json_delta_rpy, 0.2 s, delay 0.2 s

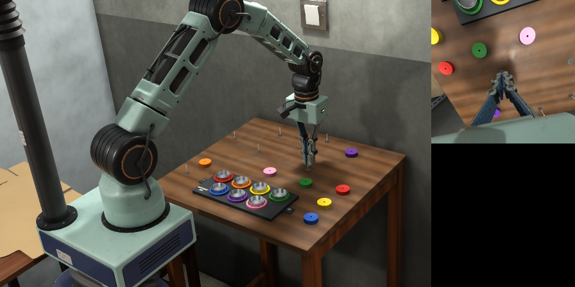R 582 -78 37, 0 1 -100, 0 100 1, 1. Base. Camera -661 -924 882, 64 61 -46, 65 -76 -11

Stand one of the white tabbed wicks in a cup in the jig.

{"arm": {"position": {"x": -0.2, "y": 0.1, "z": 11.7}, "grip": 0.00}}
